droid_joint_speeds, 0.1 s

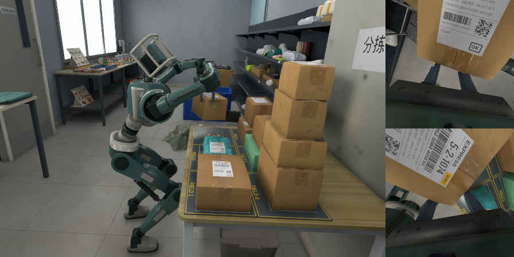R joints 122 27 -90 102 122 -100 25, 368 -74 952, -4 -4 -100, 79 -61 0, 65. L joints 122 36 -90 107 110 -101 -11, 410 133 956, 16 7 -98, -98 -13 -17, 44. Torso joints 187. Base. Camera -88 -1511 1307, 24 91 -34, 97 -24 3

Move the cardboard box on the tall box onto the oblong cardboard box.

[0.00, -0.01, 0.00, -0.01, 0.00, 0.00, -0.01, 0.46, -0.01, 0.00, 0.00, -0.01, 0.00, 0.00, -0.01, 0.60, 0.000, 0.058, -0.177, -0.30]
